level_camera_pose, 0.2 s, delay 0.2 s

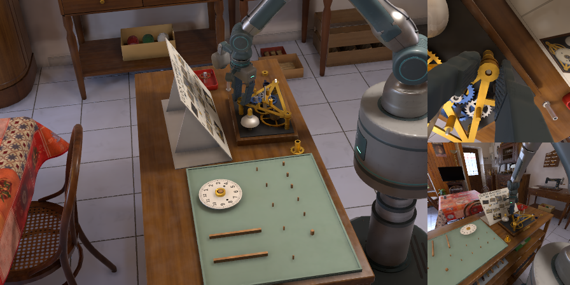R 35 1145 1735, -6 100 7, -65 -10 75, 24. Base. Camera 1242, -3 61 79, 100 5 0
R509786684494600507435490575024 B500500500

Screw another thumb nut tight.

R510786684495600508454490588000
